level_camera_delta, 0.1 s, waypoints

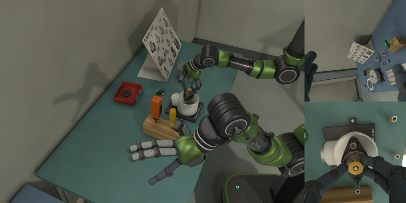R 189 919 1031, 1 100 0, 91 -1 -41, 24, tips 0 -21 145, 12 19 146, -12 20 146. L -17 575 360, -92 32 -23, 31 95 8, 126, tips 0 75 145, 12 -74 147, -12 -74 147. Base. Camera 1888, 0 70 72, 100 0 0

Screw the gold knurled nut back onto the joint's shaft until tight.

R500500500500497501503t500501500i500503500 L499500500500500500500 B500500500
